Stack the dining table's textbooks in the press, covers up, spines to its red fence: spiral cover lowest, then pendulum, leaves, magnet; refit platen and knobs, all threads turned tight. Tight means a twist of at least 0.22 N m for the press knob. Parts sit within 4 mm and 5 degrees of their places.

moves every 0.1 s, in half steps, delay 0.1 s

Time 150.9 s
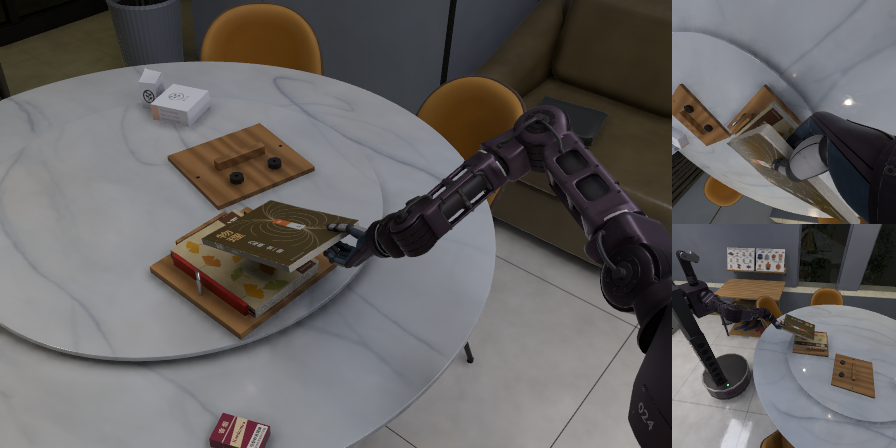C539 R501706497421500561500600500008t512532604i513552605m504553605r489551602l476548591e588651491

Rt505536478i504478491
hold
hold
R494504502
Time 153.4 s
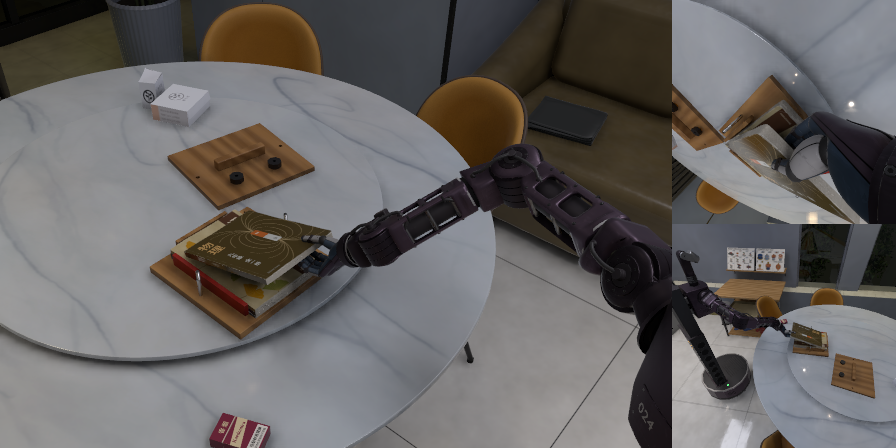C539 R489723508419501559501600500008t512533604i515553605m504553605r489552602l476548591e580668489

R506534494493500492500
R508544493489502489500
R510546493489502487500
R508544493489502487500i501479491m500491496
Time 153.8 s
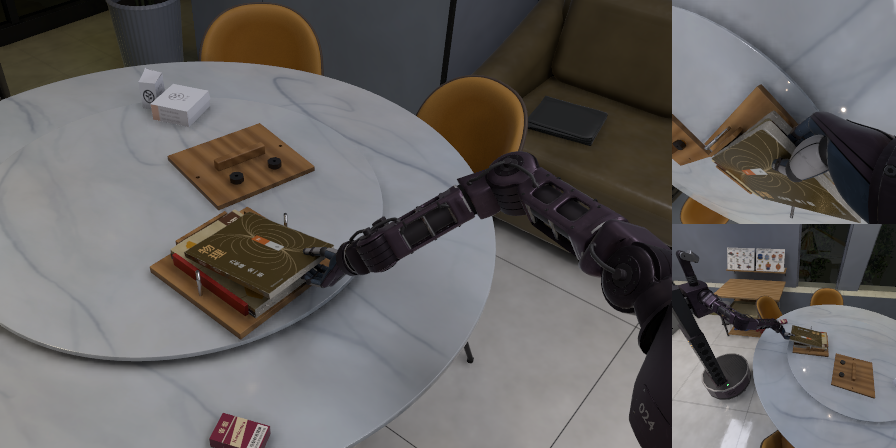C539 R490731507420510559508600494007t512533604i515551605m504552605r489552602l475550592e579671488

R506534494489502491500
R504522496491502493500
R504510496t504533480i499481492r500494498l501493498
R502502498496500498500
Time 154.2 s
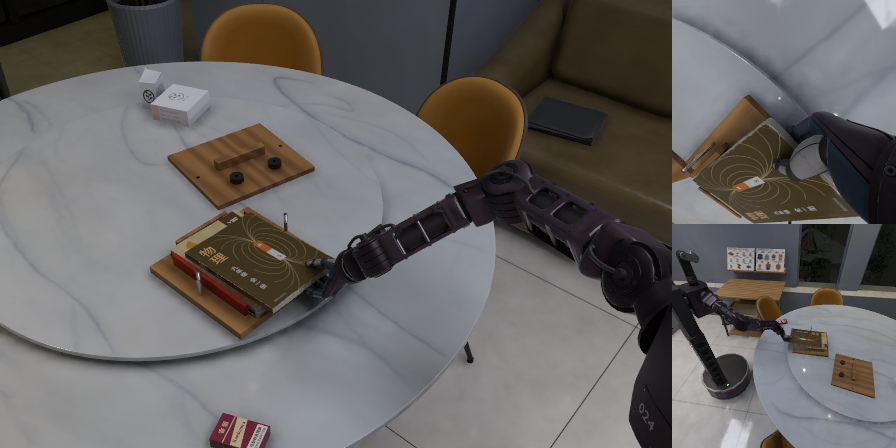C539 R491738506421518559515598489006t512533604i518552605m504552605r489553603l475553593e578674486

R502500498496500498500
hold
Rl502491498
R502498498498500498500t502518492i500490496m500495498r500497499l501496499
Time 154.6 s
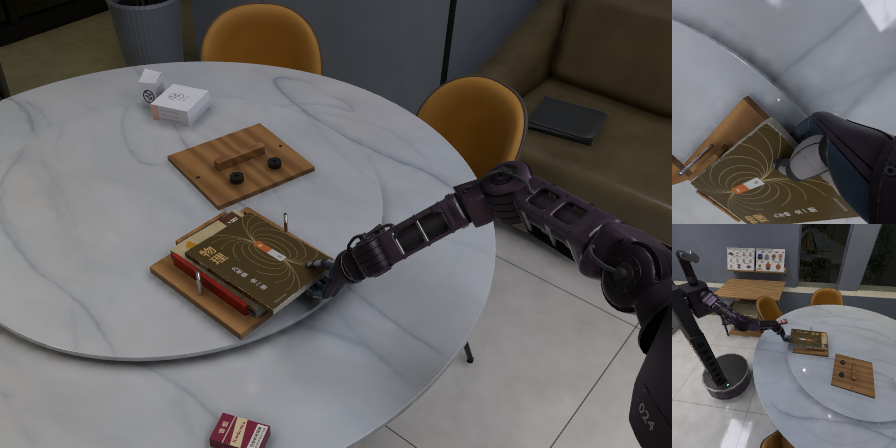C539 R491739506422519559516598489006t512533604i518552606m504552605r489553603l475553593e577675486

R502498498496500496500t500499500i500499500m500499500r501500500l499500500
R502500498494500494500t500498500i500502500m500502500r500502500l500502500
R500500498491500493500t500496500i500504500m500504500r500504500l500502500
R500500498491500491500t500488500i500510499m500510499r500508499l500508499
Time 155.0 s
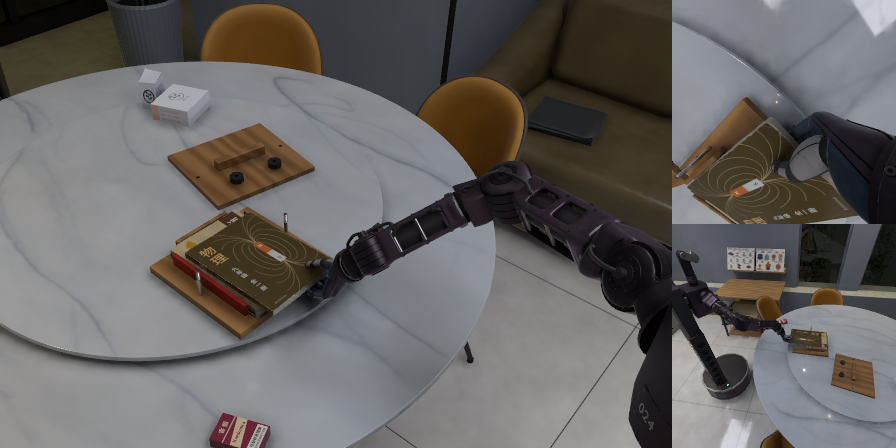C539 R491739506422523559519597486011t512531604i518554606m504554606r489555603l476556593e577675486

R502498498491500489500t500487500i500510499m500510499r500509499l500506499
R504498496491500489500t501491501i500505500m500504500r501505499l501505499
R504498496493498492500i500499500m500499500r501500500l502504499
R511500491496500494500l502502499
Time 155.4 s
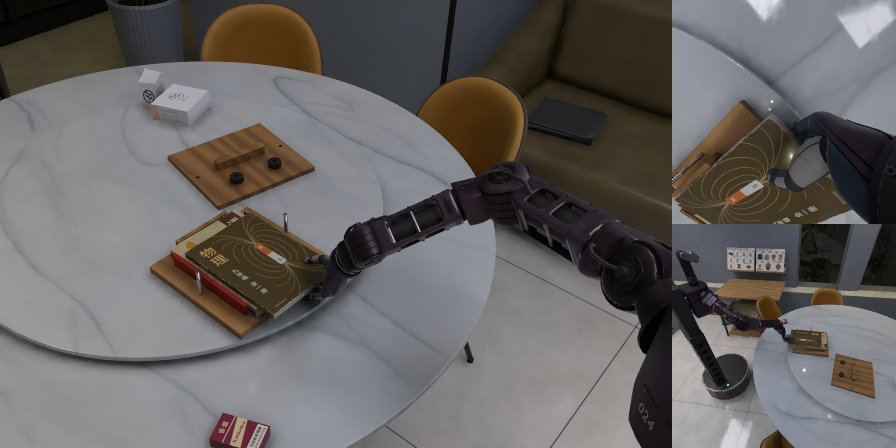C539 R491740506424532557526595481032t512519604i518563605m504563605r489563602l476564592e576675486

R521500482l501500500
R530500474l499497500
R538498465
R538496465
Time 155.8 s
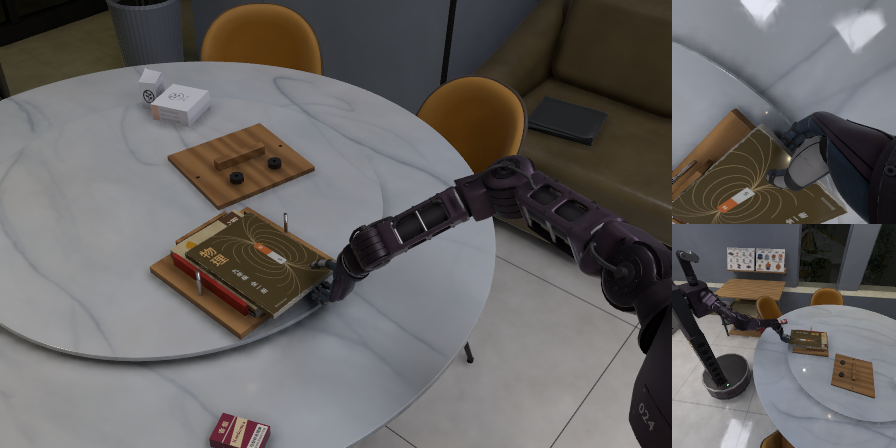C539 R496740502425534557528594480030t513518605i518561605m504561605r490561602l477564591e578672487

R528492470
R511488481
R489484491
R474482504
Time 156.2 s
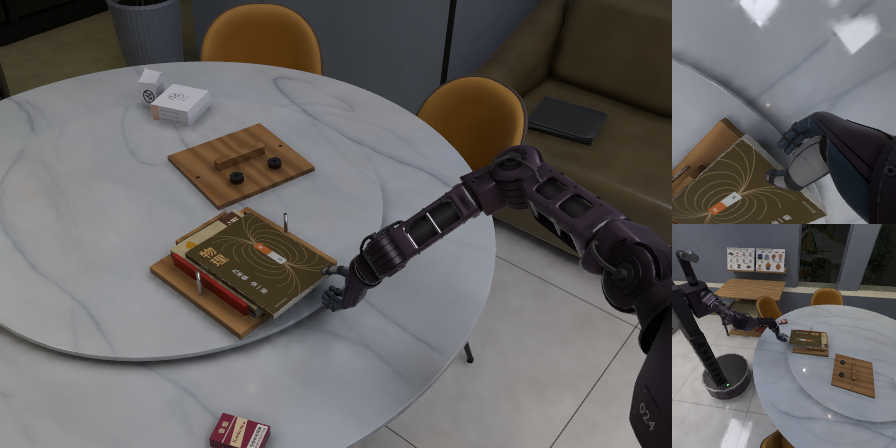C539 R500738497425534557528594480030t513518605i518561605m504561605r490561602l477563591e580668489

R467488512
R461494517
R459496519
R459496519
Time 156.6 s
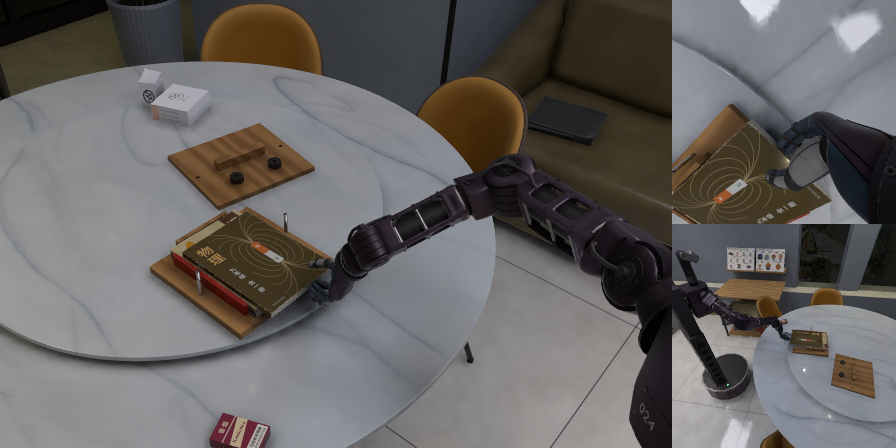C539 R492736501425535557528594479030t513518605i518561605m504561605r490561602l477563591e576673486

R465498517m500499500
R475500512i499499500
R482500507
R490498503
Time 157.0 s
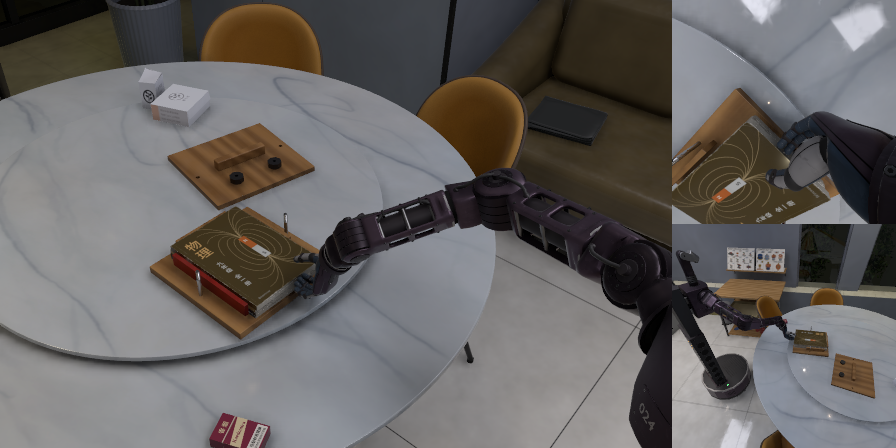C539 R486736504425535557528594479030t513518605i518561605m504560605r490561602l477563591e573676484

R498494496i500499500
R511486489m499500500
R526476478500500502500
R540464467502500504500
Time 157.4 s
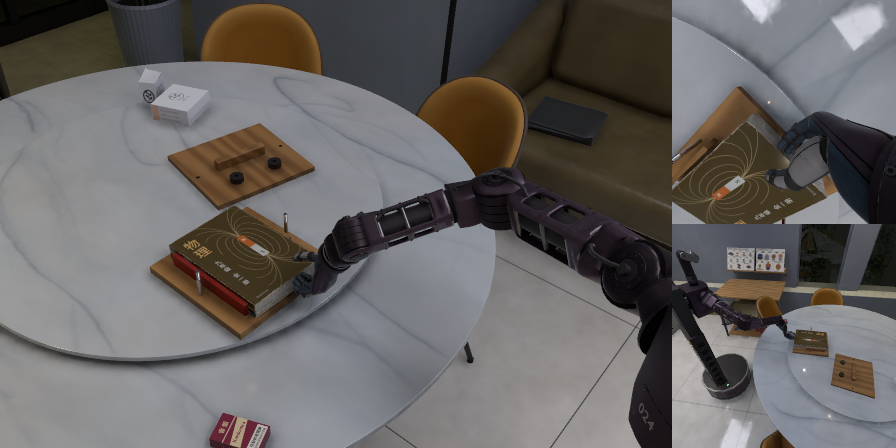C539 R487735502425534557528594479029t513518605i517560605m503560605r490561602l477563591e573676484

R547450463504500506500
R544448467
R534458475502500504500m501500500
R521474486
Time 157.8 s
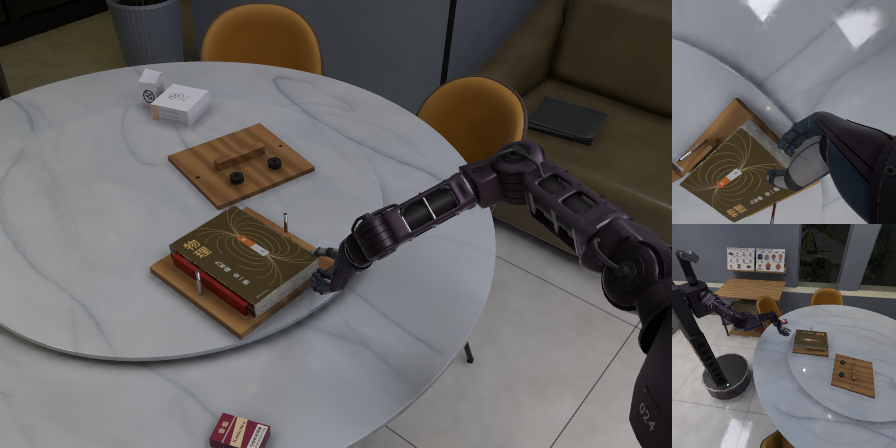C539 R496725496424531557524595481029t513518605i517560605m503560605r490561602l477563591e580666489

R510488493
hold
hold
hold
B501497501
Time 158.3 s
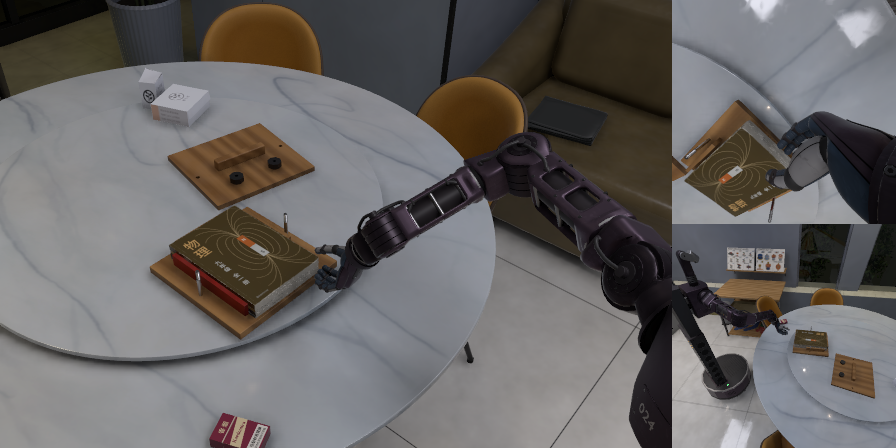C539 R497723495424530557524595482029t513518605i517560605m504560605r490561602l477563591e582663490

B505488505
B511475510
B517463515
B521455518
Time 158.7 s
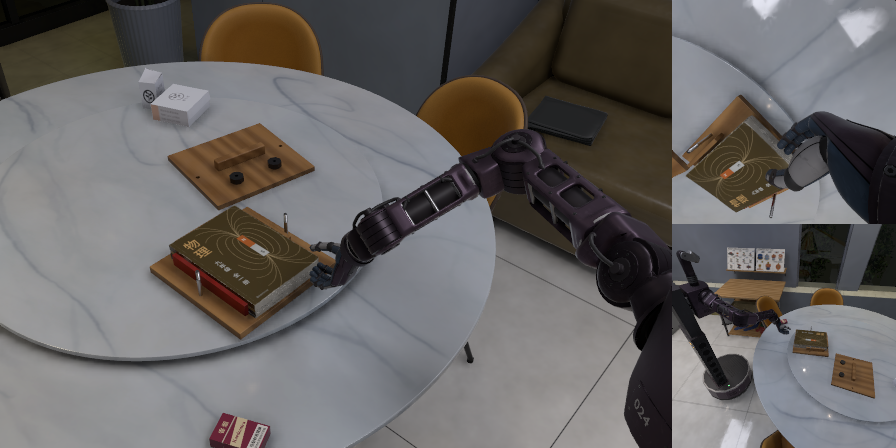C539 R491722498423529556524596483029t513518605i517560605m504560605r490561602l477563591e573663496

B523451519
B522452519
B519457517
B515466514
